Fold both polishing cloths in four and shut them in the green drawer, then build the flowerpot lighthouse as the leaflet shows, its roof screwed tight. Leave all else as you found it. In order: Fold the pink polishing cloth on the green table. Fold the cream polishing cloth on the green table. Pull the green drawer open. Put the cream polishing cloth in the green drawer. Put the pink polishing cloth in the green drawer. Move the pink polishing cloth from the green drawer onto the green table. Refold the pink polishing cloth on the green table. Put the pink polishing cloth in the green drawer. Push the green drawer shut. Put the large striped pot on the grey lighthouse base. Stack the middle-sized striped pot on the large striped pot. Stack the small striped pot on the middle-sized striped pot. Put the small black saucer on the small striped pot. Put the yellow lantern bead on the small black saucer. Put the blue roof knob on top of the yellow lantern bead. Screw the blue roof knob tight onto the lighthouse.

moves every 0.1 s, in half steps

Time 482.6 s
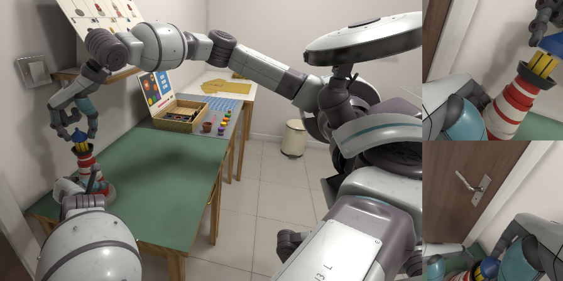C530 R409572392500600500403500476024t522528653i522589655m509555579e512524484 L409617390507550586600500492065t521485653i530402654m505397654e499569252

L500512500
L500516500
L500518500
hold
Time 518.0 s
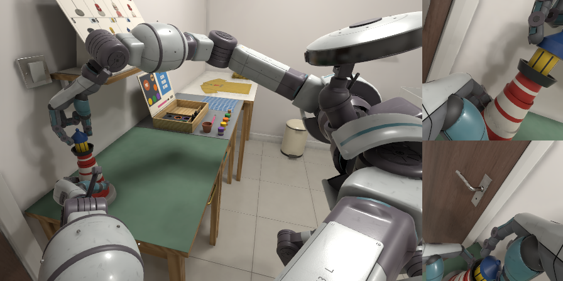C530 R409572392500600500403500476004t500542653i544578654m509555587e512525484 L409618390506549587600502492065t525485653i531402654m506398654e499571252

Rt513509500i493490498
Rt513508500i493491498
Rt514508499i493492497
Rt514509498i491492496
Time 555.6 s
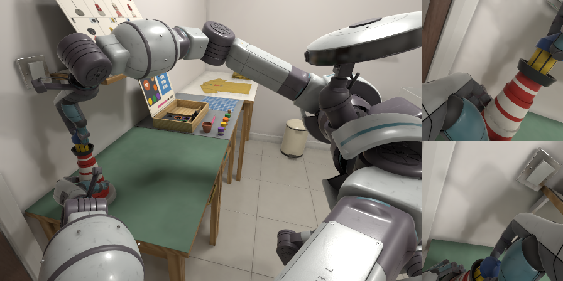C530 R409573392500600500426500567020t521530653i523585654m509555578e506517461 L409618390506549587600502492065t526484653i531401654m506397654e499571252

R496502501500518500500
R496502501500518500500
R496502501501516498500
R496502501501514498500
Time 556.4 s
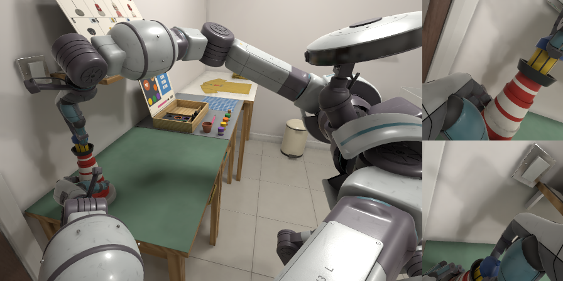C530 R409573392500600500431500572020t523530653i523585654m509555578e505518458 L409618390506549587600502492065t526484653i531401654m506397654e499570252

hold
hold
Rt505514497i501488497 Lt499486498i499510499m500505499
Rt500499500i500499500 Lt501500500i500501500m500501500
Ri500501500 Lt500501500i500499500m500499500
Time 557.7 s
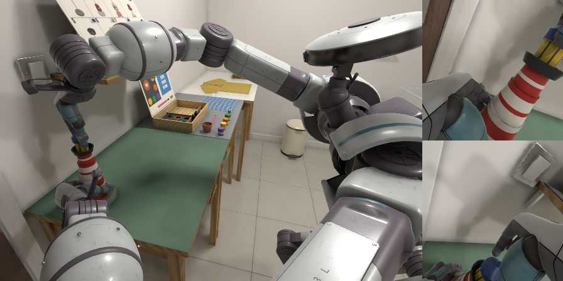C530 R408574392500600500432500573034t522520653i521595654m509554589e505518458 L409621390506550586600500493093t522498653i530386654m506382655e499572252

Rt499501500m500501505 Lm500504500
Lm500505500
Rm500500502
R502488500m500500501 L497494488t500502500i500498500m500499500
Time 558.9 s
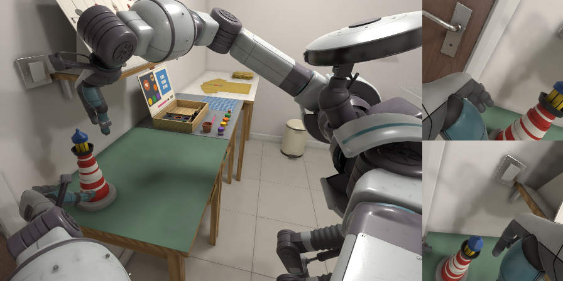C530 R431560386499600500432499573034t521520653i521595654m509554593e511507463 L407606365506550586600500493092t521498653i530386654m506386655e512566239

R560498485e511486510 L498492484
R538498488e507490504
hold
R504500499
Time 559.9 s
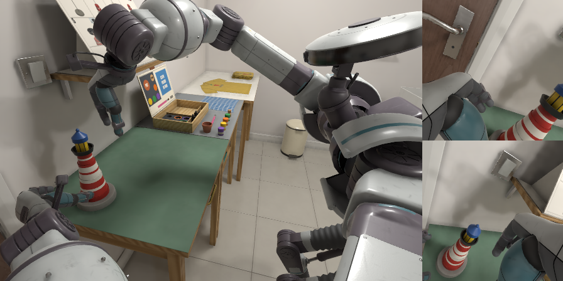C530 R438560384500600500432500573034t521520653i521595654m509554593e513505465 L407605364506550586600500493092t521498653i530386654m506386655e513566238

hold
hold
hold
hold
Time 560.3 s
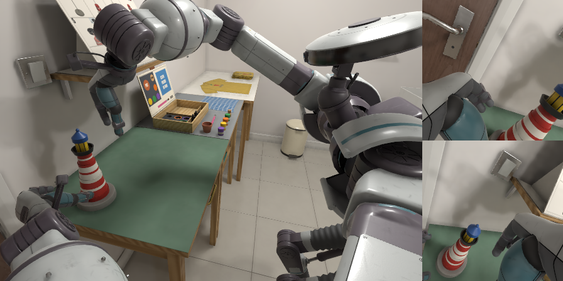C530 R438560384500600500432500573034t521520653i521595654m509554593e513505465 L407605364506550586600500493092t521498653i530386654m506386655e513566238

hold
hold
hold
hold
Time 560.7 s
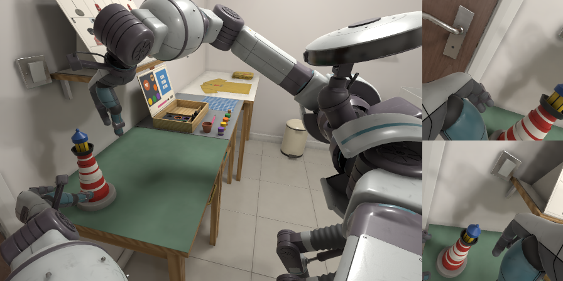C530 R438560384500600500432500573034t521520653i521595654m509554593e513505465 L407605364506550586600500493092t521498653i530386654m506386655e513566238

done
